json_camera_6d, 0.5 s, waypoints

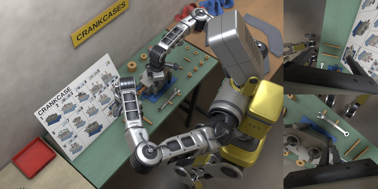R 69 -55 1425, 1 56 83, 14 82 -55, 12. L -53 82 1259, 0 56 83, -75 -54 37, 110. Base. Camera 1282, 0 -56 -83
{"right": {"position": [0.069, -0.055, 1.425], "rotation": [0.990, -0.118, 0.072, 0.138, 0.822, -0.553], "gripper": 0.012}, "left": {"position": [-0.053, 0.082, 1.259], "rotation": [-0.656, 0.628, -0.419, -0.755, -0.543, 0.367], "gripper": 0.110}, "base": [0.000, 0.000, 0.000]}

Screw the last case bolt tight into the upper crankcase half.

{"right": {"position": [0.069, -0.053, 1.426], "rotation": [0.653, 0.625, -0.428, -0.758, 0.543, -0.362], "gripper": 0.007}, "left": {"position": [-0.053, 0.083, 1.259], "rotation": [-0.656, 0.628, -0.419, -0.755, -0.543, 0.368], "gripper": 0.110}, "base": [0.000, 0.000, 0.000]}
